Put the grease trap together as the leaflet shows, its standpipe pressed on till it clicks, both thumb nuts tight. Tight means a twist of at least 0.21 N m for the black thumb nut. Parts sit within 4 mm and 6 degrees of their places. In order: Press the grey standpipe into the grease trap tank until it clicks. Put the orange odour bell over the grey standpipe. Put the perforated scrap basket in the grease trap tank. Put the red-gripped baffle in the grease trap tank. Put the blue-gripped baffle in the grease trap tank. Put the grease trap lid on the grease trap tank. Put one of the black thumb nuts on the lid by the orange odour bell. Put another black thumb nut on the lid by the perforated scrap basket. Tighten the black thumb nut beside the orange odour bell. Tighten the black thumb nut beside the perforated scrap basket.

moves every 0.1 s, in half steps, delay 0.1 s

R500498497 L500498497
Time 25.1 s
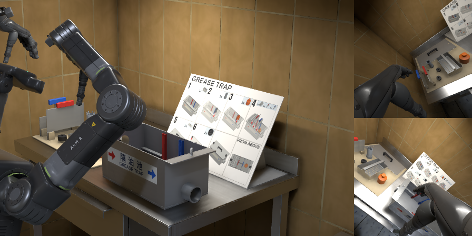C517 R440621668500600500569500572096t515488623i521606624m504606625r487607622l472604602e466607592 L366608752500600500431500428096t515512623i521394624m504394625r487393622l472396602e306623728

R500500497
hold
R500500497e503494498 L500498497e493496500
Re502490493 Le490494500
Re501486492 L499498496e484492499
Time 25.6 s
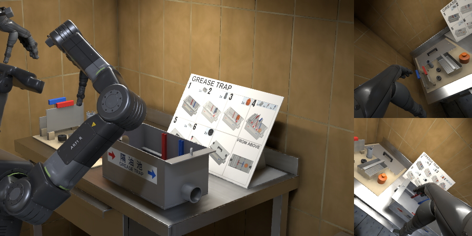C517 R441621668500600500569500572096t515488623i521606624m504606625r487607622l472604602e466605591 L366608752500600500431500428096t515512623i521394624m504394625r487393622l472396602e305622728

R500502497e504486492 L500502497e484492499
Re504482492 Le482488499
Re504480489 Le480486497
Re504478489 Le478484497
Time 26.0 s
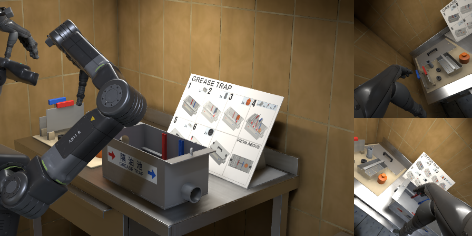C517 R440621668500600500569500572096t515488623i521606624m504606625r487607622l472604602e467602590 L366608752500600500431500428096t515512623i521394624m504394625r487393622l472396602e301620727

Re503474488 Le476482495
R500500497e502470486 Le474480495
Re502470486 L500500497e474478495
Re500468487 Le472476493
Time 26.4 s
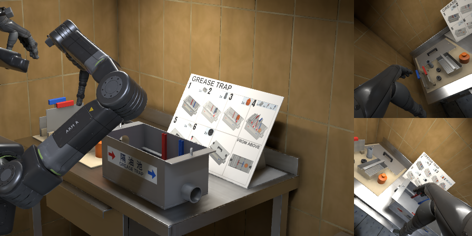C517 R441621668500600500569500572096t515488623i521606624m504606625r487607622l472604602e467596587 L366608752500600500431500428096t515512623i521394624m504394625r487393622l472396602e296616726

Re502468489 Le473474491
Re500468490 Le473472491
Re500468490 Le476472491
Re500468490 Le476474491
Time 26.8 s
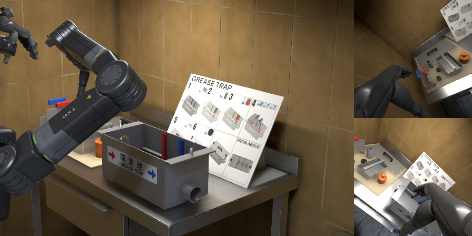C517 R441621668500600500569500572096t515488623i521606624m504606625r487607622l472604602e467589585 L366608752500600500431500428096t515512623i521394624m504394625r487393622l472396602e291610724

Re500468493 Le476472491
Re500468493 Le477472490
Re500468493 Le478472491
R499498496e500468493 L499498496e478472491
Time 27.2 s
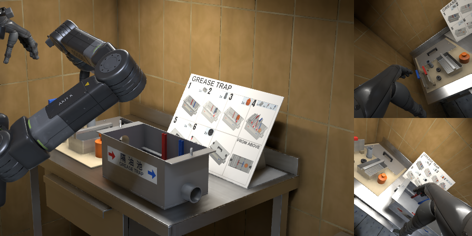C517 R441621668500600500569500572096t515488623i521606624m504606625r487607622l472604602e467584584 L366608752500600500431500428096t515512623i521394624m504394625r487393622l472396602e288606723

Re501468494 L499496496e480470490
Re499468496 Le480468490
Re500470497 Le481470492
Re500470497 Le481470492
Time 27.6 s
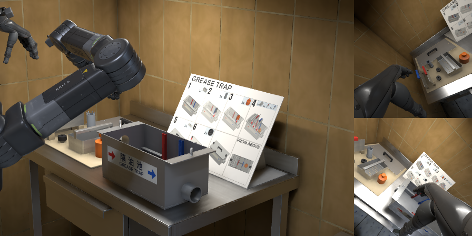C517 R440621668500600500569500572096t515488623i521606624m504606625r487607622l472604602e467578583 L366608752500600500431500428096t515512623i521394624m504394625r487393622l472396602e284600721

R500498497e500470497 L500496497e484468492
Re500470500 Le484470492
Re500470500 Le484470492
R499496496e500474500 Le487472493
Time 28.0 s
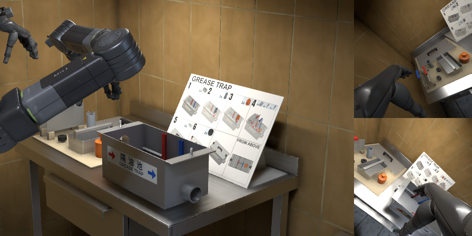C517 R440621668500600500569500572096t515488623i521606624m504606625r487607622l472604602e467570582 L366608752500600500431500428096t515512623i521394624m504394625r487393622l472396602e279592719

Re501480502 Le489478496
Re501484502 L501496494e492482496
Re501486502 Le493484498
L500496497
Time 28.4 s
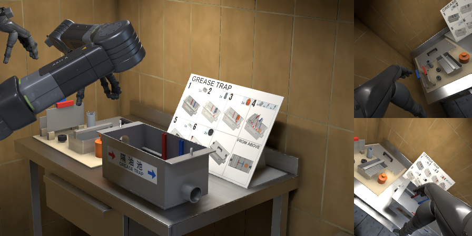C517 R440621667500600500569500572096t515488623i521606624m504606625r487607622l472604602e467567583 L366608752500600500431500428096t515512623i521394624m504394625r487393622l472396602e278588718

Re500492500 L500494497e496492498
R500496497 Le496492498
hold
L500498497
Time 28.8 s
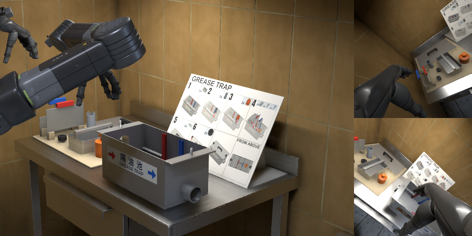C517 R440621667500600500569500572096t515488623i521606624m504606625r487607622l472604602e467565583 L366608752500600500431500428096t515512623i521394624m504394625r487393622l472396602e277587718

hold
hold
hold
B501498498
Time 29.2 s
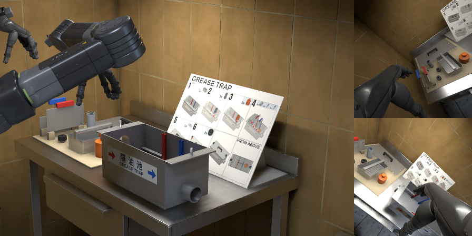C517 R440621667500600500569500572096t515488623i521606624m504606625r487607622l472604602e467565583 L366608752500600500431500428096t515512623i521394624m504394625r487393622l472396602e277587718

B505490492
B511478482
B516466472
B520457465
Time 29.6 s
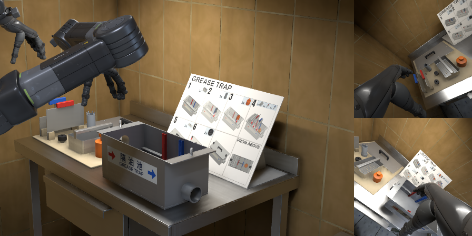C517 R451620660501600500573500569096t515488623i521606624m504606625r487607622l472604602e475565573 L381608748501600500427500431096t515512623i521394624m504394625r487393622l472396602e293586718

B524450459
B525446456
B525445456
B524446457
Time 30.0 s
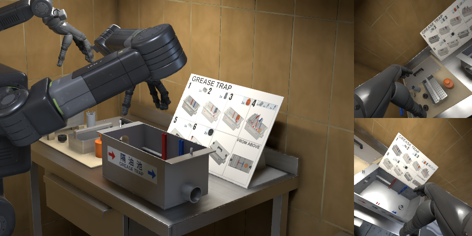C517 R480621640500600500580500560096t515488623i521606624m504606625r487607622l472604602e489565555 L421608736500600500420500440096t515512623i521394624m504394625r487393622l472396602e322586717

B522451460
B519459465
B515468473
B511479482
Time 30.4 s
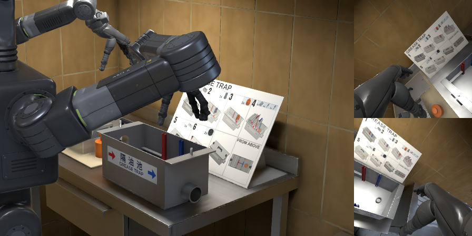C517 R506621615499600500587500549096t515488623i521606624m504606625r487607622l472604602e506565527 L459607717499600500413500451096t515512623i521394624m504394625r487393622l472396602e363587710

B505491493
hold
hold
hold
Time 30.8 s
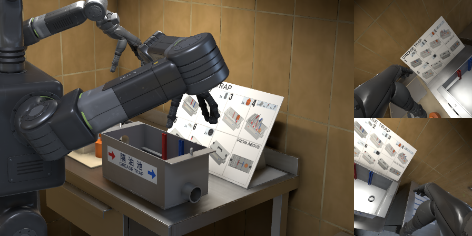C517 R507620613500600500587500548096t515488623i521606624m504606625r487607622l472604602e508565525 L461608716500600500413500451096t515512623i521394624m504394625r487393622l472396602e366587710

hold
R507502493
hold
hold
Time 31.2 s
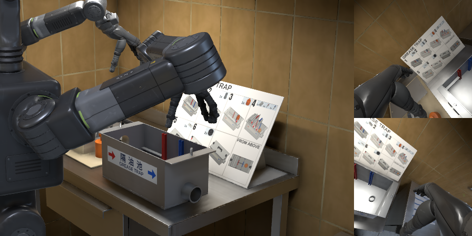C517 R508621613500600500588500548096t515488623i521606624m504606625r487607622l472604602e508565524 L462608716500600500412500452096t515512623i521394624m504394625r487393622l472396602e367587710

hold
hold
hold
E501501
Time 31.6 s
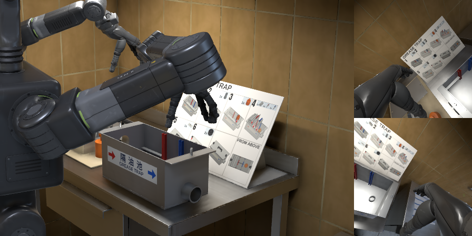C517 R508621613500600500588500548096t515488623i521606624m504606625r487607622l472604602e508565525 L462608716500600500413500452096t515512623i521394624m504394625r487393622l472396602e367587710

E507517
E517545
E529576
E536593
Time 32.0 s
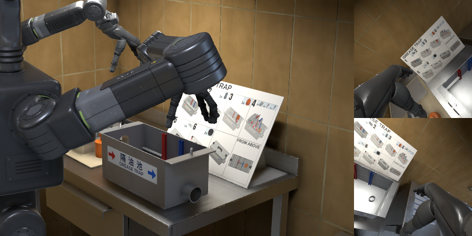C517 R508621613500600500588500548096t515488623i521606624m504606625r487607622l472604602e508565524 L462608716500600500412500452096t515512623i521394624m504394625r487393622l472396602e367587710

E535590
E525564
hold
hold
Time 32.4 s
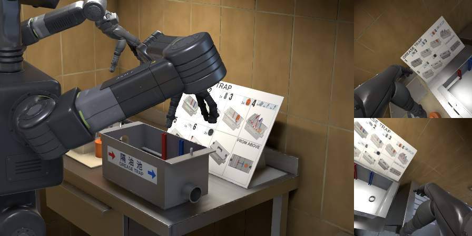C517 R508621613500600500588500548096t515488623i521606624m504606625r487607622l472604602e508565525 L462608716500600500413500452096t515512623i521394624m504394625r487393622l472396602e367587710

hold
hold
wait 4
Li501500500r500513502l500503502
Li502500500m501500500r501546492l502524507
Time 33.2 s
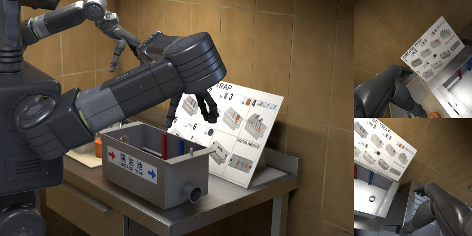C517 R508621613500600500588500548096t515488623i521606624m504606625r487607622l472604602e508565525 L462608716500600500413500452096t515512623i521394624m504394625r487393622l472396602e367587710

Lm502500500r502561468l506556494
Li502500500r502550450l507561465
Lr501521456l504539454
Lr501505475l502510464
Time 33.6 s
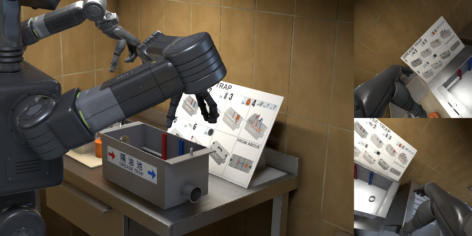C517 R508621613500600500588500548096t515488623i521606624m504606625r487607622l472604602e508565525 L462608716500600500413500452096t515512623i523395624m506394625r490459583l478459585e367587710

Ll500500488
Lt500499500i500503501m500501500r501500496l501499495
R507498485 L493504507500502500500t500498501i500504501
R516498468 L484514524500504500500t500491503i500507502m500505501r500500497l501499497
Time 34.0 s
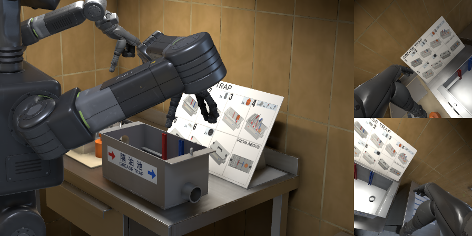C517 R508621613500600500588500548096t515488623i521606624m504606625r487607622l472604602e508565524 L462608716500600500412500452096t515512623i524396625m506394625r490460567l479462561e366587710

R528498443 L471528545500506500500t500493501i500504500m500503500r500500499l500500499
R540498420 L459538561500508500500t500492501i500506500m500505500
R547498405e482530398 L450546573500512500500t500490499i500509499m500509499r500500501
R550500399e474534395 L449550580501512499500t500492500i500511500m500511500
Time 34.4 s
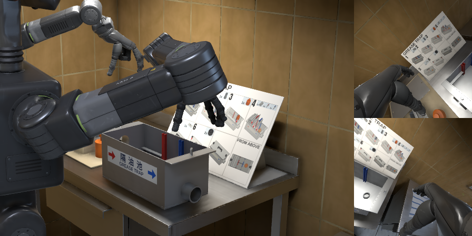C517 R513621604500600500588500548096t515488623i521606624m504606625r487607622l472604602e507569513 L457613724500600499411499455089t515505624i524403626m506398626r490460565l479461560e361591709

R552498398e467538396 L447552584501512499500i500511500m500512500
R553500396 L447554584500512500500t500496498i500511500m500512500
R554498398 L447552584501512501500t500491500i500510500m500512500
R554500398 L447554584503512500500t500489500i500505500m500510500
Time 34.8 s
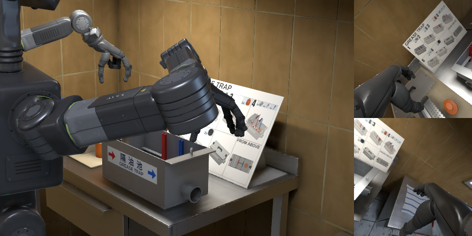C517 R525621581500600500587500548096t515488623i521606624m504606625r487607622l472604602e499580487 L445625743500600499407500464063t515494624i524418625m506415625r490460566l479461560e352597707

R550498405 L449552582501512499500t500496500i500503500m500505500
R546500415 L447554584500512500500t500497500m500503500
R535500433 L447554584500512500500t500497500
R525500454 L450556584503514500500t500495499i500503499m500503499r500500499l500500499
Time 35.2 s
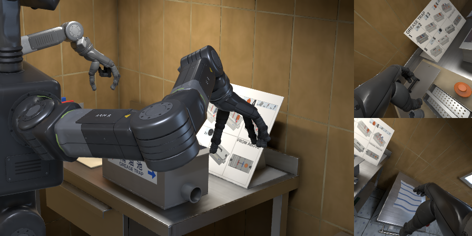C517 R534621565500600500587500548096t515488623i521606624m504606625r487607622l472604602e493587477 L435635758500600499404500471050t515487624i524422626m506422625r490460566l479461560e351599707

R515498475 L452560580503514500500t500500499i500501500m501500500r499500500l500499500
L455566574501514501500t500499500i500499500
R503500497 L465566559i500499500e546506514
R501500499 L477562542l501500500e538504511
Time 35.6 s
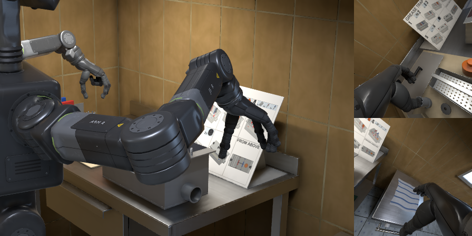C517 R537621558500600500587500548096t515488623i521606624m504606625r487607622l472604602e490589473 L424650776500600499402500481047t515485624i524423625m507423625r489460566l478460560e360600710

L487548524r501500500
L493534510
L497518500
hold
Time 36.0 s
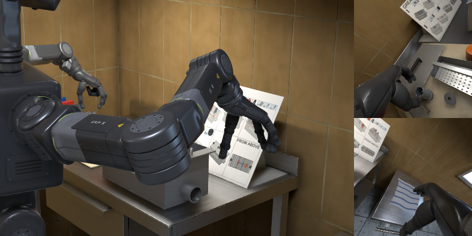C517 R538621559500600500588500548096t515488623i521606624m504606625r487607622l472604602e490590474 L421659780500600500402500482046t515484624i524423625m507422625r490460566l479461560e364601710

hold
hold
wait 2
L503496497500502500500
R502498496 L503494497
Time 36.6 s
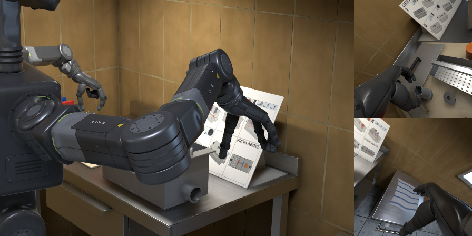C517 R538621559500600500588500548096t515488623i521606624m504606625r487607622l472604602e490590474 L421660780500600500402500482046t515484624i524423625m507422625r490460566l479461560e364601710

hold
hold
hold
L497512497
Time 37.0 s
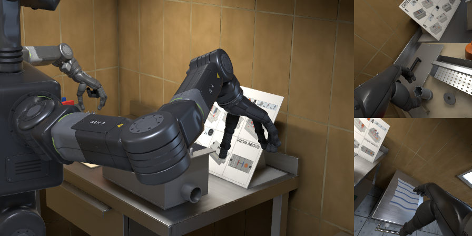C517 R538621558500600500588500548096t515488623i521606624m504606625r487607622l472604602e490590473 L421659780500600500402500482046t515484624i524423625m507422625r490460566l479461560e364601710

R501500499 L497526497t500499500
L496534498t500495499i500502500m499503499r500500499l500500499
L500530500t500499500i500501500m500501500r499500500l500501500
L501524499t500496500i500502500m500502500
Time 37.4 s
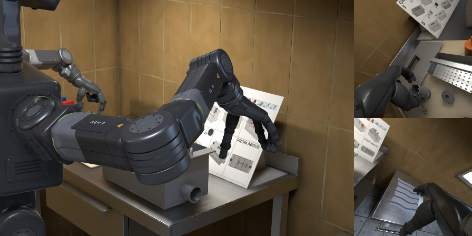C517 R538621558500600500588500548096t515488623i521606624m504606625r487607622l472604602e490590473 L421665780500600500402500483042t515481624i524424625m506424625r490460566l479461559e365603711

L501518499t500499500i500502500m500502500
Lt500493500i500507500m500508500
Lt500489500i500511500m500512500
L500498497i500511500m500511500
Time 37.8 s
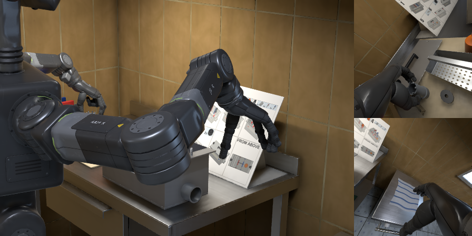C517 R538621558500600500588500548096t515488623i521606624m504606625r487607622l472604602e490590473 L421668780500600500402500482030t515476624i524431625m506431625r490460566l479461560e365604711

Lt500499500i500499500m500500499l500499500
Lt501490497i499500499m500503498r500499498l500499498
Lt502480494i499505498m499507496r501500497l501500497
Lt501481494i499508498m499509497l501500497
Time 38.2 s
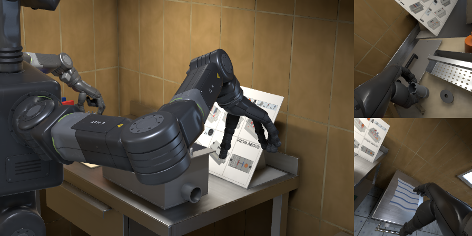C517 R538621558500600500588500548096t515488623i521606624m504606625r487607622l472604602e490590473 L421668780500600500402500483026t516473624i523432625m506431625r490460564l479461558e365604711

Lt500485496i499509498m499511497r500500497l501499497
Lm500511497r500500497l501499497
Lr500500497
Li499507499r500500497l500500498
